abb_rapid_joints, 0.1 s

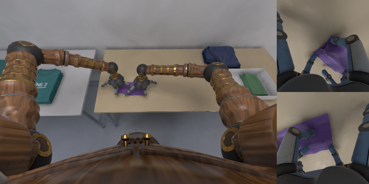R joints 31 64 -111 95 59 -73 -128, 591 -44 819, 2 0 -100, -93 -38 -2, 74, tips 0 -47 179, 146 0 158, 0 47 179, -146 0 157. L joints 33 82 -129 96 73 -52 -114, 613 162 819, 1 0 -100, 99 -10 1, 78, tips 0 49 179, 146 0 158, 1 -48 179, -146 0 158. Torso joints 476. Base. Camera 103 -1 1701, 46 -2 -89, -3 -100 0
T_ROB_R: MoveAbsJ [31.0,63.5,-111.3,95.4,59.1,-73.0,-128.0], vmax, fine, tool0;
T_ROB_R: g_MoveTo 73.7;
T_ROB_R: Set_thumb [0.0,-46.7,179.0];
T_ROB_R: Set_index [145.7,0.1,157.9];
T_ROB_R: Set_middle [0.2,46.5,178.7];
T_ROB_R: Set_ring [-146.0,-0.1,157.5];
T_ROB_L: MoveAbsJ [33.2,81.7,-129.3,96.4,73.4,-52.2,-113.9], vmax, fine, tool0;
T_ROB_L: g_MoveTo 77.7;
T_ROB_L: Set_thumb [0.0,49.2,179.1];
T_ROB_L: Set_index [146.0,0.1,157.6];
T_ROB_L: Set_middle [0.5,-48.1,178.7];
T_ROB_L: Set_ring [-146.1,0.0,157.5];
Set_torso [476.4];
Set_base [0.0,0.0,0.0];

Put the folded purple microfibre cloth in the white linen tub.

T_ROB_R: MoveAbsJ [31.1,63.2,-111.7,95.3,58.5,-72.5,-127.8], vmax, fine, tool0;
T_ROB_R: g_MoveTo 81.4;
T_ROB_R: Set_index [146.0,0.1,157.6];
T_ROB_R: Set_middle [-0.8,53.7,181.1];
T_ROB_R: Set_ring [-145.7,-0.1,157.9];
T_ROB_L: MoveAbsJ [33.2,81.6,-129.3,96.2,73.4,-52.2,-114.0], vmax, fine, tool0;
T_ROB_L: g_MoveTo 80.1;
T_ROB_L: Set_thumb [0.0,49.0,178.8];
T_ROB_L: Set_index [145.5,0.1,157.2];
T_ROB_L: Set_middle [0.3,-50.3,179.5];
T_ROB_L: Set_ring [-145.2,0.0,157.8];
Set_base [-56.4,0.2,0.0];
